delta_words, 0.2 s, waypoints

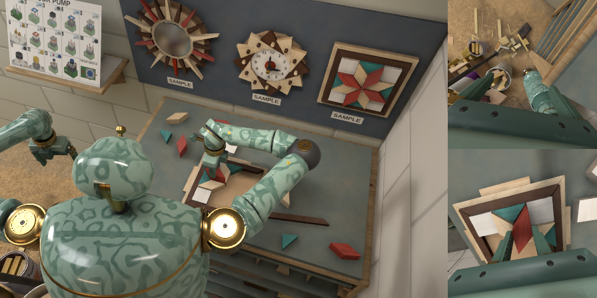R -24 1031 707, 0 100 0, 32 0 95, 38. L -562 981 701, 0 100 1, 100 0 -2, 110. Base. Camera 1136, 1 79 61, 100 -1 0

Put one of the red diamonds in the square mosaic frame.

R down 8 near 1 cw 1 close 38 L tipaway 0 B500500500
